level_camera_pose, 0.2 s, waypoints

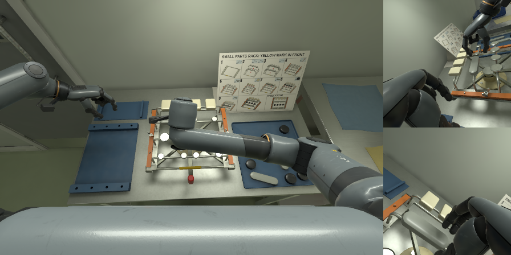R -44 559 368, -1 100 3, -2 -3 100, 40, tips 17 19 124, 26 75 125, 6 75 124, -13 41 64. L -322 523 376, 24 96 -12, -76 11 -64, 24, tips 17 -18 124, 26 -74 125, 6 -44 75, -13 -40 66. Base. Head 0 60. Camera 753, 0 87 50, 100 0 0
R489640342499600503498497600040t500500500i500500500m500500500r500500500 L419631344524596488424511436024t500500500i500500500m500500500r500500500 B500500500 E500500

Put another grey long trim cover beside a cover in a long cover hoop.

R515642328500600502507498600040t499500500r500499502 L420631344523597488424511436024t500501500r500499500
